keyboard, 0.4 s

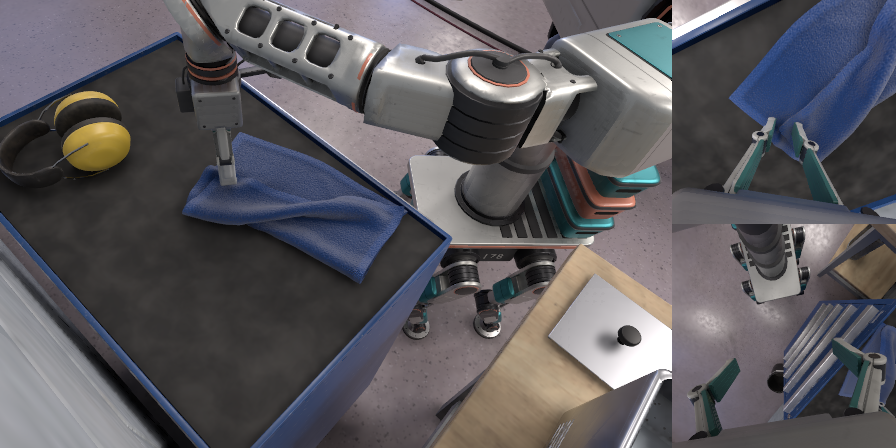R 219 413 776, 0 100 0, 5 0 -100, 144. L -116 611 503, 2 100 -7, 22 -7 -97, 30. Camera 1596, 8 83 55, 100 -10 0

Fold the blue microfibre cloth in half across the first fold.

L> d1 r1 s4 x10
